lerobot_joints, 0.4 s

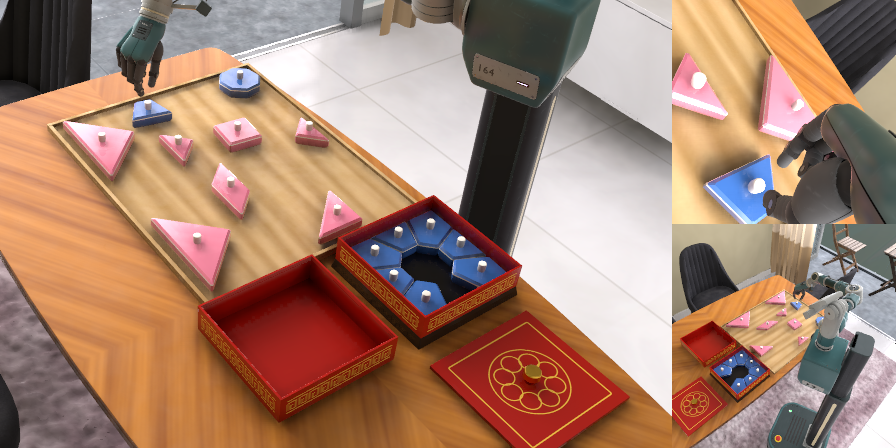R joints 76 103 -94 74 127 -47 -52, 365 -651 829, 0 -1 -100, 99 12 0, 12, tips 14 27 124, 15 67 125, 7 43 74, -10 40 66, -21 39 59. Torso joints 591. Base. Camera 1622 486 1909, -68 -35 -65, -53 84 9
{"j1.pos": 76.4, "j2.pos": 103.0, "j3.pos": -93.6, "j4.pos": 74.2, "j5.pos": 126.6, "j6.pos": -47.2, "j7.pos": -51.8, "grip.pos": 13, "thumb_x.pos": 14.5, "thumb_y.pos": 27.5, "thumb_z.pos": 124.2, "index_x.pos": 15.2, "index_y.pos": 67.0, "index_z.pos": 125.4, "middle_x.pos": 6.7, "middle_y.pos": 42.9, "middle_z.pos": 73.6, "ring_x.pos": -9.7, "ring_y.pos": 40.0, "ring_z.pos": 66.0, "little_x.pos": -21.0, "little_y.pos": 39.3, "little_z.pos": 59.3, "t1.pos": 590.8, "forward.pos": 0.0, "left.pos": 0.0, "turn_left.pos": 0.0}

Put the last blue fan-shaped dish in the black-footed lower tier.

{"j1.pos": 76.2, "j2.pos": 102.5, "j3.pos": -95.6, "j4.pos": 73.9, "j5.pos": 128.3, "j6.pos": -45.4, "j7.pos": -53.4, "grip.pos": 12, "thumb_x.pos": 14.6, "thumb_y.pos": 27.2, "thumb_z.pos": 124.3, "index_x.pos": 15.2, "index_y.pos": 66.0, "index_z.pos": 125.4, "middle_x.pos": 6.6, "middle_y.pos": 43.0, "middle_z.pos": 73.8, "ring_x.pos": -9.8, "ring_y.pos": 40.2, "ring_z.pos": 65.4, "little_x.pos": -21.5, "little_y.pos": 39.6, "little_z.pos": 59.2, "t1.pos": 590.7, "forward.pos": 0.0, "left.pos": 0.1, "turn_left.pos": 0.0}
